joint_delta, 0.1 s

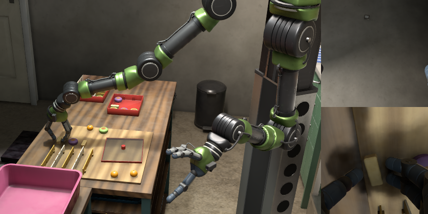R joints 18 39 37 -12 -38 -161, 706 -433 33, 0 0 -100, -87 49 0, 28, tips 0 -23 145, 12 22 147, -12 22 147. L joints 20 -15 135 0 -69 0, 531 384 334, 94 34 0, 0 0 -100, 126, tips 0 75 145, 12 -74 147, -12 -74 147. Torso joints 679. Base. Camera 946 1251 1023, -35 -82 -45, -92 38 3

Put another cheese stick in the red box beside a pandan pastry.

R501505485499510503501t500500500i500501500m500500500 Li500500500m500500500 B500500500
